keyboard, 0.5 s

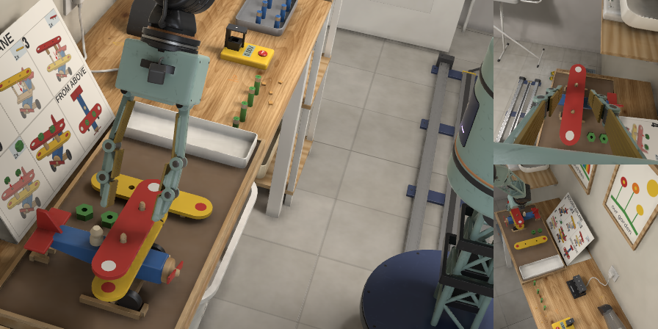R -74 866 966, -14 86 -49, -96 0 26, 71. Camera 1076, 7 63 78, 99 -12 0

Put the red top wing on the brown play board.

> d1 f36 w1
